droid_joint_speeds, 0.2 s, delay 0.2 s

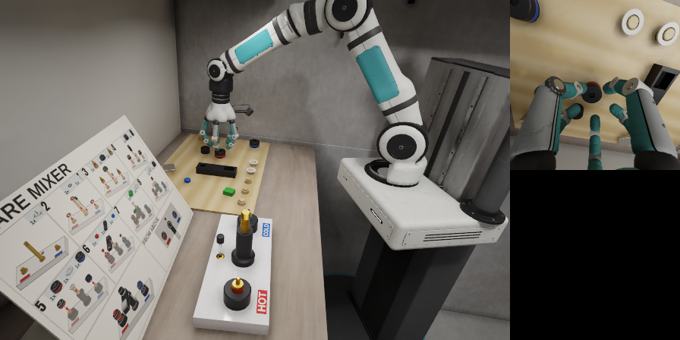R joints 35 29 95 0 56 -69, 520 -322 67, 0 1 -100, 83 56 0, 51, tips 0 -34 147, 32 -10 146, 20 27 147, -19 27 146, -32 -10 146. Torso joints 583. Base. Camera 577 654 501, -17 -86 -48, -99 15 7

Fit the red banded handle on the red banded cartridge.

[0.00, 0.01, 0.01, 0.00, -0.02, 0.00, 0.67, 0.000, 0.000, 0.000, 0.000, 0.000, 0.000, 0.000, 0.000, 0.000, 0.000, 0.000, 0.000, 0.000, 0.000, 0.000, 0.000, 0.000, 0.000, 0.00]
